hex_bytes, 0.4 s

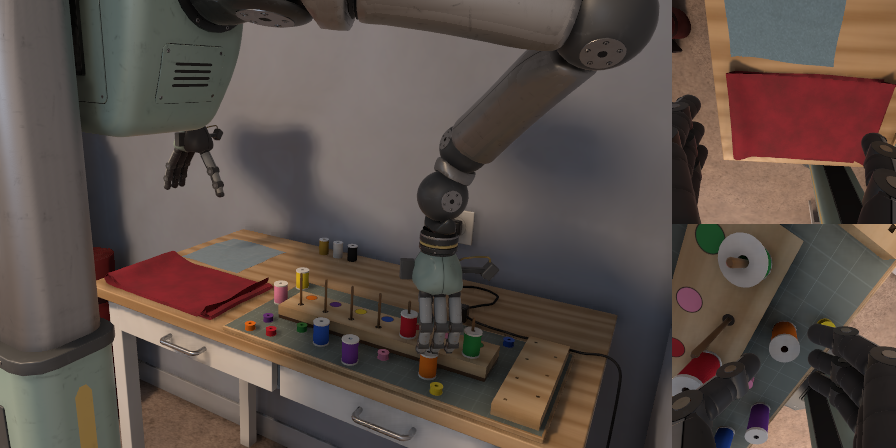R 168 419 798, 0 100 -1, 6 -1 -100, 39, tips 0 -29 145, 23 28 146, 0 28 146, -23 28 146. L -326 288 1271, 0 100 0, 85 0 -53, 126, tips 0 76 145, 23 -74 147, 0 -74 147, -23 -74 147. Base. Camera 501, 1 28 96, 100 -3 0

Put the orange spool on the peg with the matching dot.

7FD7EA9468117E97E5C9880081D8018007EB80B8007D68018007E07FC800800800800800800000800800800800800800800800800800800800800800800
